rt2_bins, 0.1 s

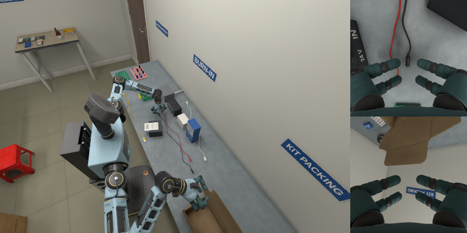R 464 -387 393, 77 -28 -58, 24 96 -14, 25, tips 19 -20 109, 19 20 109, -19 20 109, -19 -20 109. L 373 427 52, 0 0 -100, -96 -29 0, 26, tips 19 21 109, 19 -21 109, -19 -20 109, -19 21 109. Base. Camera 279 -506 1146, 16 61 -78, 97 -23 2

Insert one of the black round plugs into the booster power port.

0 128 128 128 128 128 128 198 128 128 128 128 128 128 128 128 128 128 128 128 129 125 118 128 128 124 196 128 128 128 128 128 128 128 128 128 128 128 128 128 128 128
